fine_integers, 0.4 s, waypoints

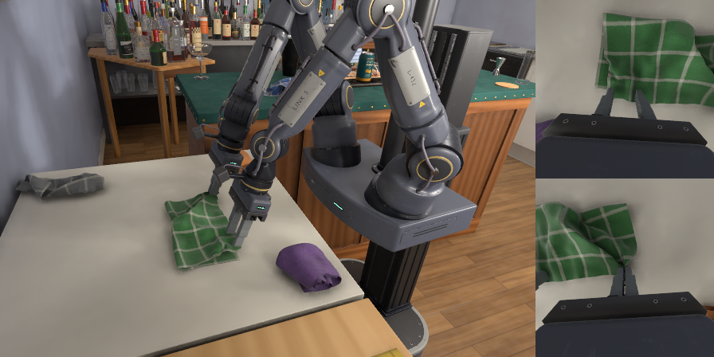R 477 -93 814, 34 0 -94, 0 -100 0, 2. L 482 93 803, 34 0 -94, 0 -100 0, 38. Base. Camera 685 681 1301, -37 -79 -49, -91 40 4
47704,-9260,81445,30926,32,5438,195,48182,9259,80277,-30924,-22,-5477,3781,0,0,0

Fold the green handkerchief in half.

47705,-9262,81440,30924,28,5457,0,48225,9182,79509,-30923,-21,-5484,3781,-3,2,0
